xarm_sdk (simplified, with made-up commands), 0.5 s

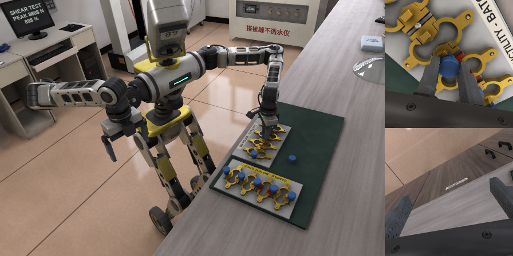R 292 -362 297, 0 0 -100, 0 100 0, 110. L 407 209 59, 0 0 -100, -81 58 0, 26. Base. Camera 934 -607 881, -61 48 -63, 66 74 -8
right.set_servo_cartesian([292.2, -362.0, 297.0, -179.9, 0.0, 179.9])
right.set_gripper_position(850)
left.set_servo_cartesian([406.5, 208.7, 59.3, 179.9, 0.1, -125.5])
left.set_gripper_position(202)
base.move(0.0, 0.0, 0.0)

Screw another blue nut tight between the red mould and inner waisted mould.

right.set_servo_cartesian([292.2, -361.8, 297.0, -179.9, 0.0, 179.9])
left.set_servo_cartesian([406.5, 208.7, 59.3, 179.9, 0.1, -193.1])
left.set_gripper_position(0)
